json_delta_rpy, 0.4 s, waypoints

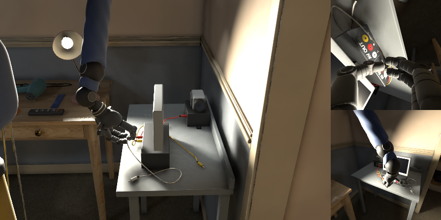R -142 -665 70, -26 -49 -84, 90 19 -39, 1, tips 0 -14 158, 15 7 160, -15 13 160. Base. Camera -954 124 787, 55 -70 -46, -79 -62 0

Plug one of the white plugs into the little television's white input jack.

{"arm": {"position": {"x": 35.1, "y": -31.8, "z": -3.1}, "rotation": {"roll": 2.8, "pitch": -13.4, "yaw": -30.7}, "grip": 0.00, "thumb": {"thumb_x": 0.0, "thumb_y": 5.1, "thumb_z": -2.5}, "index": {"index_x": 0.0, "index_y": -4.5, "index_z": -2.0}, "middle": {"middle_x": 0.0, "middle_y": -4.5, "middle_z": -1.4}}}
